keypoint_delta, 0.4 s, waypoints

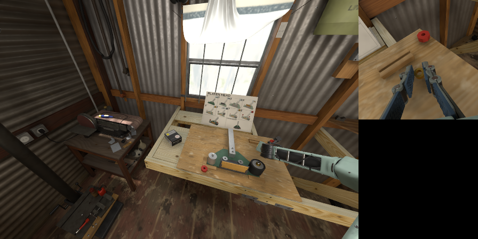R 589 637 554, 53 60 60, 75 0 -66, 21. Base. Camera 689, 0 58 81, 100 0 0

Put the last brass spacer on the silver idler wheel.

R429457479500500498487500514 B500500500
